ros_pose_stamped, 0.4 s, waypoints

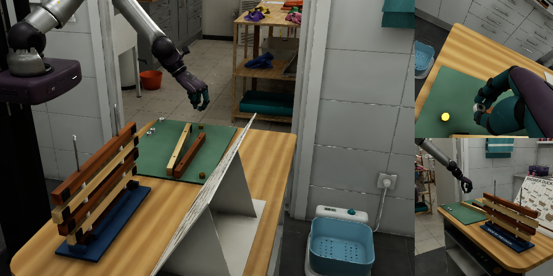R 571 210 116, 2 12 -99, 98 -21 0, 9, tips 14 36 124, 24 60 126, 6 60 125, -10 43 56, -22 42 51. Base. Camera 1011 -1160 689, -26 86 -44, 96 28 0
pose: {position: {x: 0.5710, y: 0.2100, z: 0.1158}, orientation: {x: -0.777, y: -0.627, z: -0.047, w: 0.039}}
gripper: {position: 0.0089}
thumb: {thumb_x: 0.0139, thumb_y: 0.0359, thumb_z: 0.1244}
index: {index_x: 0.0237, index_y: 0.0600, index_z: 0.1261}
middle: {middle_x: 0.0059, middle_y: 0.0596, middle_z: 0.1249}
ring: {ring_x: -0.0105, ring_y: 0.0428, ring_z: 0.0559}
little: {little_x: -0.0222, little_y: 0.0418, little_z: 0.0507}
base: {forward: 0.0000, left: 0.0000, turn_left: 0.000}

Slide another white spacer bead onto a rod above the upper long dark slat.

pose: {position: {x: 0.5706, y: 0.1056, z: 0.1558}, orientation: {x: -0.794, y: -0.604, z: -0.055, w: 0.046}}
gripper: {position: 0.0000}
thumb: {thumb_x: 0.0169, thumb_y: 0.0475, thumb_z: 0.1208}
index: {index_x: 0.0223, index_y: 0.0506, index_z: 0.1231}
middle: {middle_x: 0.0059, middle_y: 0.0565, middle_z: 0.1237}
ring: {ring_x: -0.0108, ring_y: 0.0431, ring_z: 0.0556}
little: {little_x: -0.0218, little_y: 0.0419, little_z: 0.0506}
base: {forward: 0.0001, left: 0.0004, turn_left: 0.000}
